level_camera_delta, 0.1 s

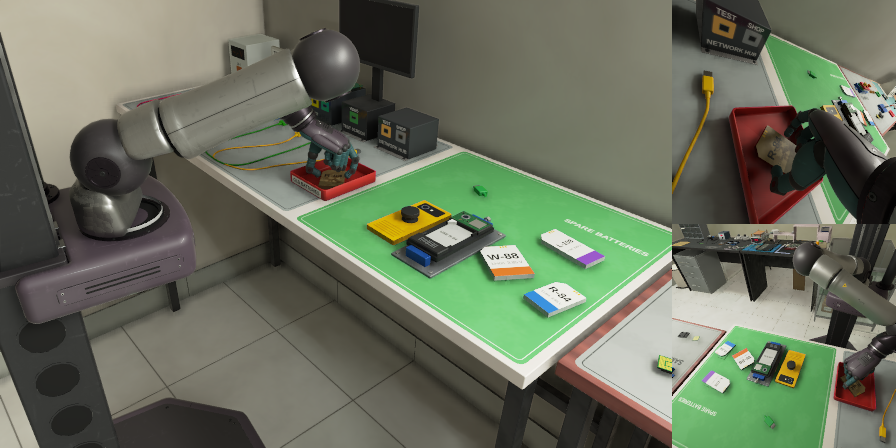R -10 554 1142, 0 100 0, 100 0 -9, 33, tips 15 15 115, 17 80 118, 6 45 63, -10 43 56, -22 42 51. Camera 572, 0 51 86, 100 0 0

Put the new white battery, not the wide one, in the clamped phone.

R503473496500501500503t500496502i499502500m500499505r500499502l500500503
